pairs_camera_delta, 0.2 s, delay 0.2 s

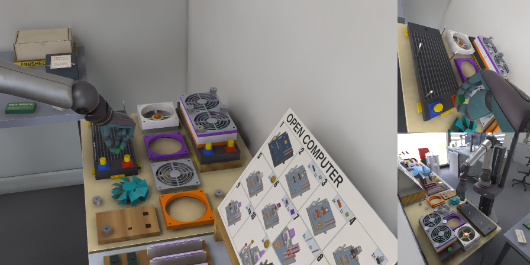R -229 37 1315, -2 84 54, 56 -44 71, 12, tips 15 31 124, 24 58 126, 6 59 126, -10 42 56, -22 42 51. Base. Camera 848, 2 -84 -54

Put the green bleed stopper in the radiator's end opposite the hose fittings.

position x=-31 y=-65 z=+95 rotation rx=-0.1 ry=-1.3 rz=-1.0 grip=-12 thumb thumb_x=+1 thumb_y=+11 thumb_z=-3 index index_x=-1 index_y=-6 index_z=-2 middle middle_x=+0 middle_y=-5 middle_z=-2 ring ring_x=+0 ring_y=+0 ring_z=+1 little little_x=+0 little_y=+0 little_z=+1 | base forward=+0 left=+0 turn_left=+0.0
